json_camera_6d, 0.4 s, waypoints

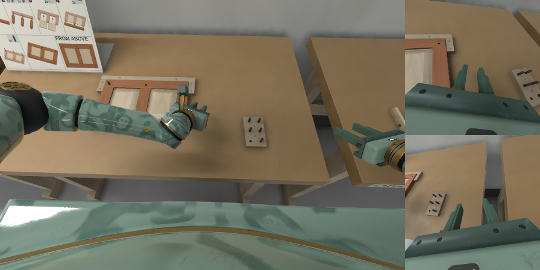R 406 -14 531, -20 -43 88, 97 -21 12, 46. L -10 -94 651, 32 -40 86, 92 35 -18, 24. Base. Camera 1469, 0 -47 -88
{"right": {"position": [0.406, -0.014, 0.531], "rotation": [-0.131, -0.881, -0.455, 0.972, -0.205, 0.117], "gripper": 0.046}, "left": {"position": [-0.010, -0.094, 0.651], "rotation": [0.231, -0.847, -0.479, 0.919, 0.352, -0.179], "gripper": 0.024}, "base": [0.000, 0.000, 0.000]}

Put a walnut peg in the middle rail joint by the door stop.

{"right": {"position": [0.406, -0.014, 0.531], "rotation": [-0.131, -0.881, -0.455, 0.972, -0.206, 0.117], "gripper": 0.046}, "left": {"position": [0.133, -0.039, 0.626], "rotation": [0.346, -0.791, -0.505, 0.803, 0.528, -0.277], "gripper": 0.024}, "base": [0.000, 0.000, 0.000]}
